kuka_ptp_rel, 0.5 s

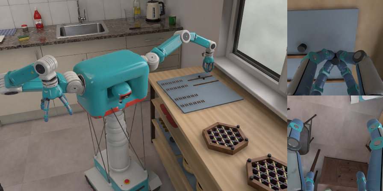R joints 169 108 -128 110 120 -115 -1, 303 -446 344, 0 0 -100, 83 56 0, 126, tips 0 -73 123, 72 0 123, 0 72 123, -72 0 123. L joints 63 117 -130 53 -21 62 37, 72 842 58, 1 0 -100, -44 90 0, 10, tips 0 12 123, 11 0 123, 0 -11 123, -12 0 123. Torso joints 315. Base. Camera 1308 -701 974, -70 51 -51, 60 80 -3

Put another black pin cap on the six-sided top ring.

L: PTP_REL {A1 -8.80, A2 10.59, A3 28.57, A4 30.22, A5 -24.80, A6 -5.51, A7 15.35}
L: GRIP(0.0)
